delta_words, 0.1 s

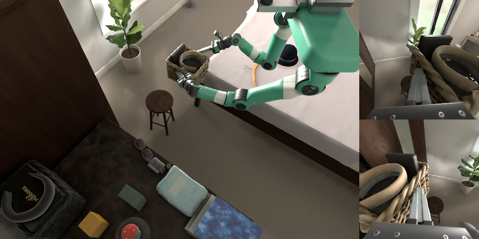R 117 1031 1059, -90 44 2, 14 24 96, 0. L -4 1030 889, -35 44 83, 84 -25 49, 0. Base. Camera 2243, 1 87 49, 100 -1 0

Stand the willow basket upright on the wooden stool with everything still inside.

R left 5 up 3 near 6 tipnear 1 ccw 1 tipleft 1 L right 6 up 2 away 9 tipaway 1 cw 1 B505496500
